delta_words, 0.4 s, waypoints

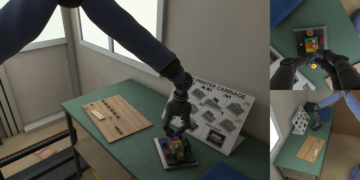R 178 614 733, -4 100 1, -100 -4 0, 1, tips 0 -13 176, 15 13 178, -15 8 176. Base. Camera 736, 0 47 88, 100 1 0

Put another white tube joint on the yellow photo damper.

R down 12 tipaway 0 close 1t500503499i500494497m500500500 B500500500
